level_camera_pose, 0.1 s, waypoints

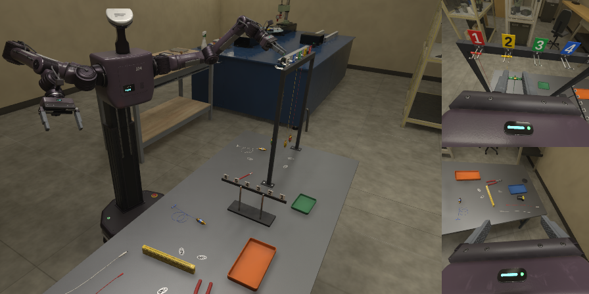R -578 514 1051, 42 61 -67, -67 -28 -69, 110. L 343 336 1678, 78 45 -44, -49 0 -87, 29. Base. Camera 979, 2 48 87, 100 -3 0
R355628513542561433433472431110 L586584670578545456451500413029 B500500500

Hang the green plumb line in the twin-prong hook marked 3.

L585583664579548461456499410019
